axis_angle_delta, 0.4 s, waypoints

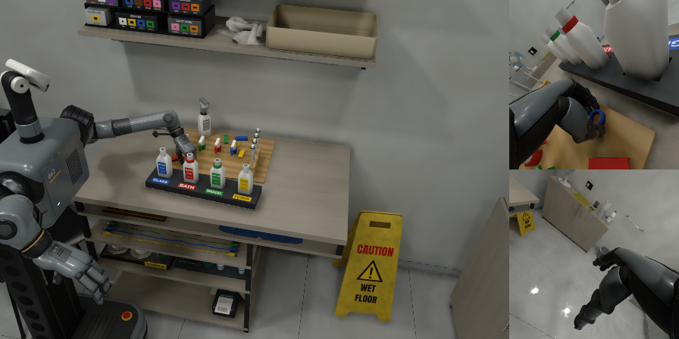R 390 -409 1210, 0 0 -100, 100 0 0, 96, tips 17 -13 122, 29 106 123, 6 107 125, -18 107 121. L 337 548 845, 2 0 -100, -85 52 -2, 29, tips 16 -22 123, 25 -67 124, 6 -67 124, -13 -40 64. Base. Camera 858 -987 2051, -11 79 -61, 99 16 4

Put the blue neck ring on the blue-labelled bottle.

right position: 0.0 0.0 0.0
left position: -0.1 -0.3 2.0; rotation: -0.12 0.31 -0.94 1.1; gripper: 1.4; thumb: 0.1 -1.3 -0.2; index: 0.0 0.5 -0.1; middle: 0.0 0.6 -0.2; ring: 0.0 0.0 -0.4
base: 0.0 0.0 0.0
